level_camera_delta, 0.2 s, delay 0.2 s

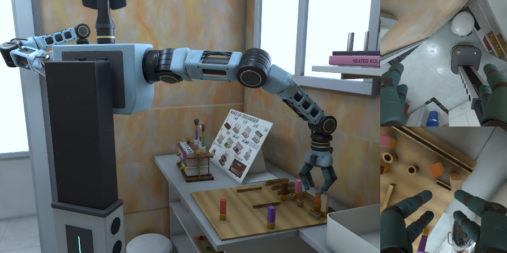R 426 448 1065, -1 100 1, 70 1 -71, 31, tips 18 -24 131, 19 23 131, -19 23 132, -19 -24 132. L -495 117 1587, 0 100 0, 93 0 -36, 112, tips 19 66 131, 19 -66 131, -19 -66 131, -19 66 131. Base. Camera 568, 0 21 98, 100 1 0

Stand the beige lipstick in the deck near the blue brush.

R519514485499500499499t500500500i500500500m500500500r500500500 L500500500 B500500500
